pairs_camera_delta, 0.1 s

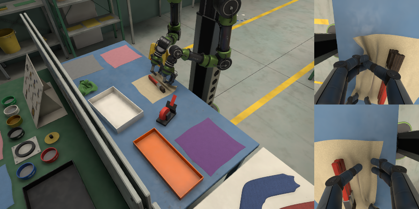R 5 -239 1493, 7 67 74, 83 -45 34, 19, tips 0 -19 145, 12 18 147, -12 18 146. L 87 -154 1399, 11 65 75, -81 50 -31, 0, tips 0 1 141, 12 -4 144, -12 -3 144. Base. Camera 944, -3 -69 -72

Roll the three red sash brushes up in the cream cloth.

R: position x=+2 y=+1 z=+2 rotation rx=-1.0 ry=-0.5 rz=+1.2 grip=+10 thumb thumb_x=+0 thumb_y=-7 thumb_z=+0 index index_x=+0 index_y=+7 index_z=+0 middle middle_x=+0 middle_y=+7 middle_z=+0 | L: position x=+0 y=+0 z=+0 thumb thumb_x=+0 thumb_y=-10 thumb_z=-5 index index_x=+0 index_y=+9 index_z=-4 middle middle_x=+0 middle_y=+10 middle_z=-5 | base forward=+0 left=+0 turn_left=+0.0
